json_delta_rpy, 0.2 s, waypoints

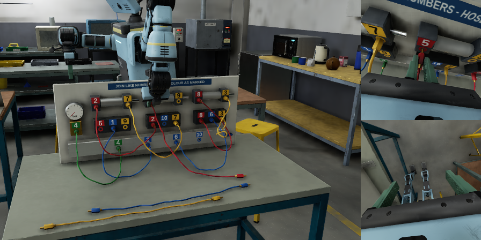R 346 -120 326, 0 0 -100, 0 -100 0, 110. L 30 384 273, -2 -76 -64, -100 1 1, 14. Base. Camera 395 1833 671, -31 -90 -30, -95 32 1

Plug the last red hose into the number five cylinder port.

{"right": {"position": {"x": 0.0, "y": 0.1, "z": 0.0}}, "left": {"position": {"x": 0.1, "y": -7.2, "z": 0.2}, "rotation": {"roll": 0.0, "pitch": 0.1, "yaw": 0.1}, "grip": 0.00}, "base": {"forward": 0.0, "left": 0.1, "turn_left": 0.0}}
